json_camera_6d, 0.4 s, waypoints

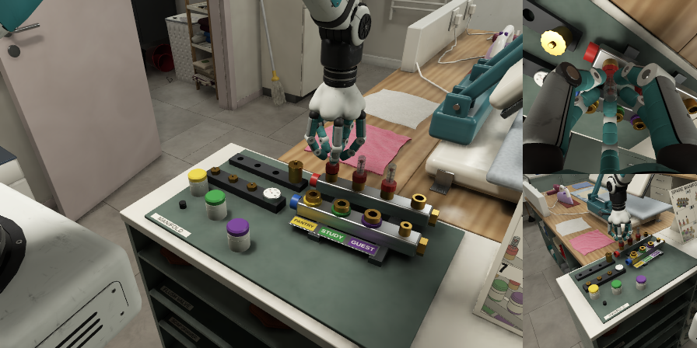R 148 -46 792, 3 83 56, 51 47 -72, 25, tips 0 -21 147, 20 -6 146, 12 17 146, -12 17 146, -20 -6 146. Base. Camera 538, -3 -83 -56
{"arm": {"position": [0.148, -0.046, 0.792], "rotation": [0.857, -0.312, 0.410, 0.515, 0.469, -0.718], "gripper": 0.025, "thumb": [0.000, -0.021, 0.147], "index": [0.020, -0.006, 0.146], "middle": [0.012, 0.017, 0.146], "ring": [-0.012, 0.017, 0.146], "little": [-0.020, -0.006, 0.146]}, "base": [0.000, 0.000, 0.000]}

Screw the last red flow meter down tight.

{"arm": {"position": [0.148, -0.046, 0.793], "rotation": [0.157, -0.559, 0.814, 0.987, 0.061, -0.148], "gripper": 0.025, "thumb": [0.000, -0.021, 0.146], "index": [0.020, -0.006, 0.146], "middle": [0.012, 0.017, 0.146], "ring": [-0.012, 0.017, 0.146], "little": [-0.019, -0.006, 0.146]}, "base": [0.000, 0.000, 0.000]}
